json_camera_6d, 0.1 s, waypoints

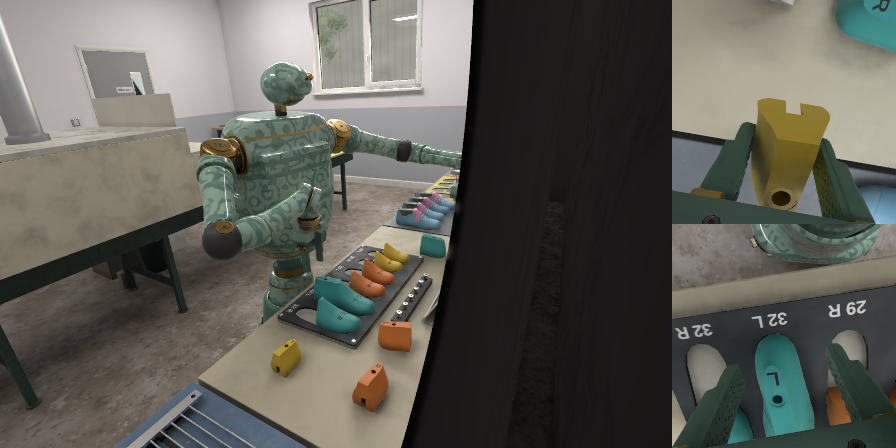R -69 120 1082, 7 93 36, 46 -35 82, 65. L 493 -30 1338, 6 93 37, -83 -16 53, 45. Base. Camera 625, -6 -93 -37
{"right": {"position": [-0.069, 0.120, 1.082], "rotation": [-0.887, -0.112, 0.447, 0.456, -0.353, 0.817], "gripper": 0.065}, "left": {"position": [0.493, -0.030, 1.338], "rotation": [-0.550, 0.338, -0.764, -0.833, -0.160, 0.529], "gripper": 0.045}, "base": [0.000, 0.000, 0.000]}

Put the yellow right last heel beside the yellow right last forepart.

{"right": {"position": [-0.069, 0.119, 1.082], "rotation": [-0.888, -0.124, 0.442, 0.455, -0.361, 0.814], "gripper": 0.065}, "left": {"position": [0.493, -0.030, 1.338], "rotation": [-0.545, 0.342, -0.765, -0.836, -0.160, 0.524], "gripper": 0.037}, "base": [-0.005, -0.037, 0.151]}
